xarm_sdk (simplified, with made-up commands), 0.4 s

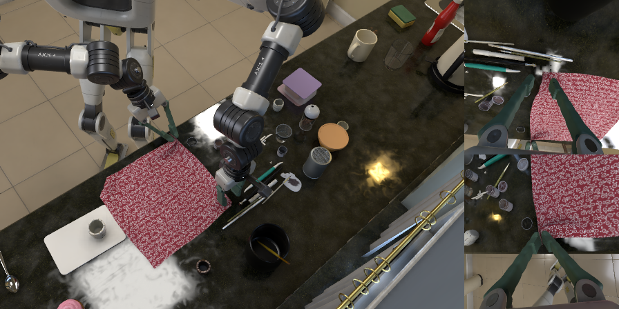R 387 293 28, 14 51 -85, 73 -63 -26, 1. L 570 485 45, 0 0 -100, 71 -70 0, 34. Camera 1053 414 1065, -52 6 -85, -8 99 12
right.set_servo_cartesian([387.1, 292.8, 28.3, -163.0, -27.4, 41.1])
right.set_gripper_position(10)
left.set_servo_cartesian([569.8, 485.0, 45.0, 179.9, 0.0, 45.5])
left.set_gripper_position(236)

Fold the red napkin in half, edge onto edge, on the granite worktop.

right.set_servo_cartesian([387.6, 292.8, 28.2, -163.1, -27.4, 41.0])
right.set_gripper_position(1)
left.set_servo_cartesian([568.6, 487.0, 25.4, 180.3, 0.0, 45.6])
left.set_gripper_position(65)
